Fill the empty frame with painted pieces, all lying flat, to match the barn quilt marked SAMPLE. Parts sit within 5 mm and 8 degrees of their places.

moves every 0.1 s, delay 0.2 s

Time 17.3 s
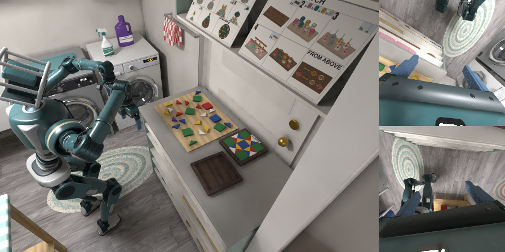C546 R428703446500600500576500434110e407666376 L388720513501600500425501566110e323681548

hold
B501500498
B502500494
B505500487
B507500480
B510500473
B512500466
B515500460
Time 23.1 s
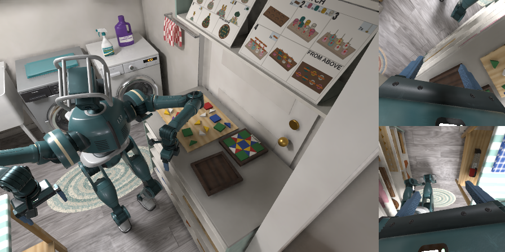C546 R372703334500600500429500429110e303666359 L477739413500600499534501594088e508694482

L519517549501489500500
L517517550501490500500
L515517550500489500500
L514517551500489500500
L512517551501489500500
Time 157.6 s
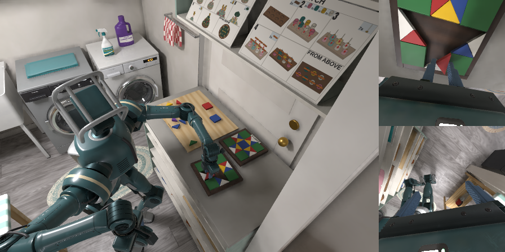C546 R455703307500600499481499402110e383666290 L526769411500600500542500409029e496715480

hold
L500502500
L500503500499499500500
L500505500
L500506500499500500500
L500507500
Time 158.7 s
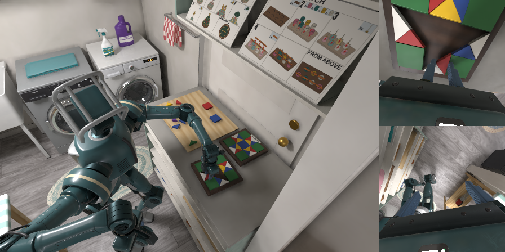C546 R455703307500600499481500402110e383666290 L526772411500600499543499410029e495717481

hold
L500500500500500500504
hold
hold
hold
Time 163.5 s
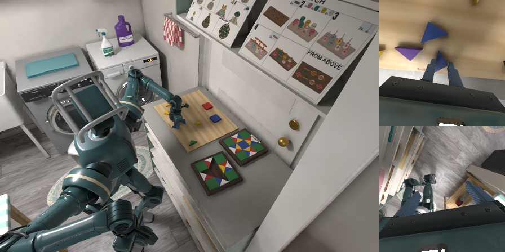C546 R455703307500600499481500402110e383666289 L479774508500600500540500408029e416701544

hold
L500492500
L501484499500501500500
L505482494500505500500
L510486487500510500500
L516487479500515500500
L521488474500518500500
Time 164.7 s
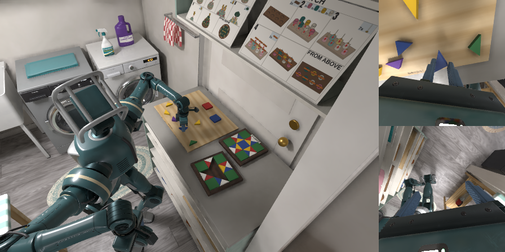C546 R455703307500600499481499402110e383666289 L492764492500600501504501400029e434705543

L525500467500519500500
L526500467500519500500
L526500467500518500500e539505478
L525500467500518500500e537502476
L525500467500519499500
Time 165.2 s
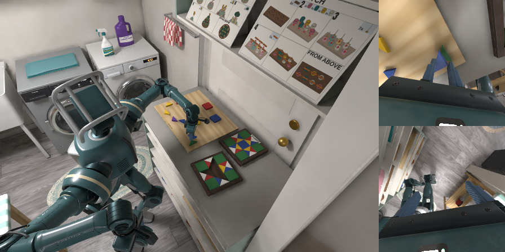C546 R455703307500600499481499402110e383666289 L505764474499600500470500405029e457711534

L525500467499519499500
L525500467499518500500
L525500467500518500500
L525501467500519499500
L525503468500519499500
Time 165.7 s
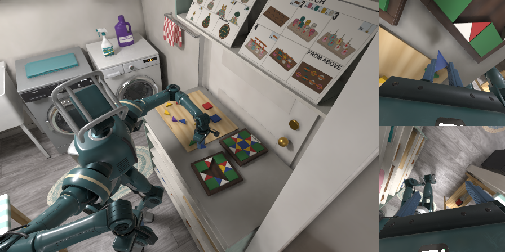C546 R455703307500600499481499402110e383666289 L519764456499600500440500420029e475712521

L525505468500518500500
L523507470500518500500
L520508474499518500500
L514507482499515499500
L509505488500512499500
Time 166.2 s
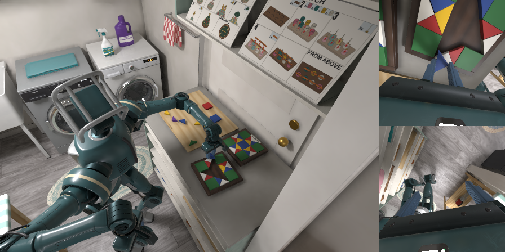C546 R455703307500600499481499402110e383665289 L531767440499600501416500445029e488714503

L504503494500507499500
hold
hold
hold
L500501500499500500500
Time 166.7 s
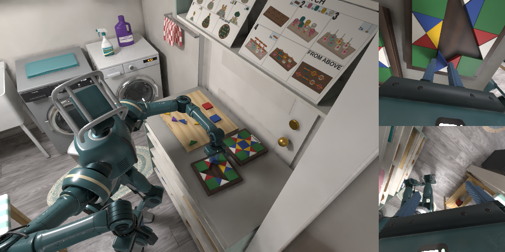C546 R455703307500600499481499402110e383665289 L534769435500600500409500458029e491715497

L501503500
L500505501
L500506500
L500506500
L500505500
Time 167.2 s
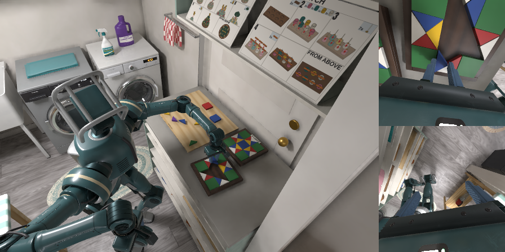C546 R455703307500600499481500402110e383666289 L534770436500600500409500458029e491716497

L500504502
L500502504
hold
hold
hold
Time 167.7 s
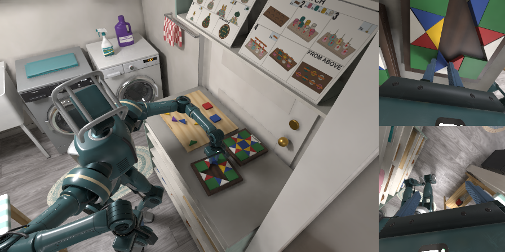C546 R455703307500600499481500402110e383666289 L535772437500600500409500458029e490717498

L500500500500500500504
hold
hold
hold
hold
hold
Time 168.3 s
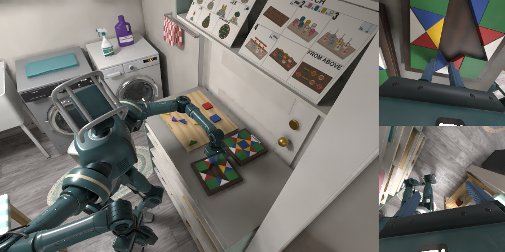C546 R455703307500600499481500402110e383666289 L535772437500600499409500458033e490717498

L500495500
L500490502
L496488510500499500500
L492489520500498500503
L487491532500497500500
L483492542500497500500
L480496548500497500500
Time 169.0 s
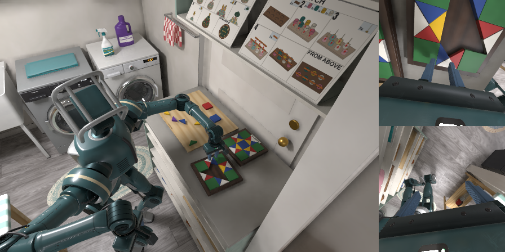C546 R455703307500600500481500402110e383666289 L533768441501600500410500457035e488715502

L479498550500497501500
L478500551500497501500
L478500552500497501500
L478500552500497501500
L479500551500496500500
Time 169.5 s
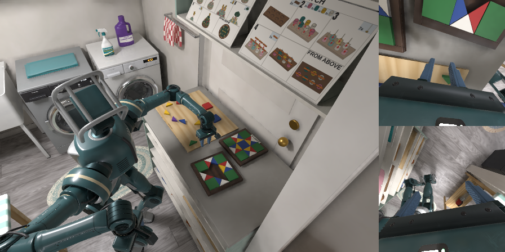C546 R455703307500600500481500402110e383666289 L523766465501600499412500452036e473713523

L479501551500496500500
L478500551500497501500
L479500551500497501500
L479500551500497500500
L479500552500497500500
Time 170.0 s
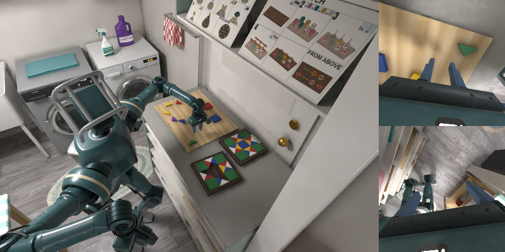C546 R455703307500600500481500402110e383666289 L512766493501600499416500446036e451709538

L478500552500497500500e460492510
L479500551501497501500e463495507
L479500551500496501500
L479500551500496500500
L478500552500497500500
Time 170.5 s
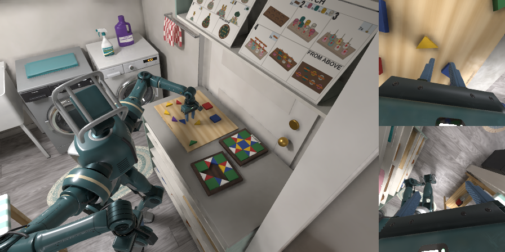C546 R455703307500600500481500402110e383666290 L500766520500600499419500442036e429704544

L478500551501497500500
L479500551501497500500
L479501552500497500500e484500499
L479503551500497500500
L481507546500497500500
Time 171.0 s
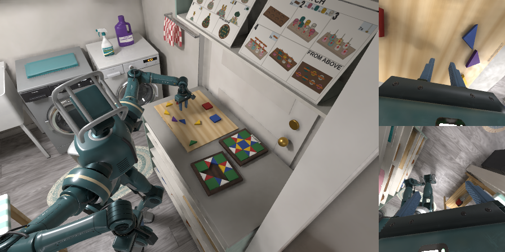C546 R455703307500600500481500402110e383666289 L489766547500600500422500437036e415701544

L483509540501497501500
L488509529501497501500
L493507519501497500500
L497504509
hold
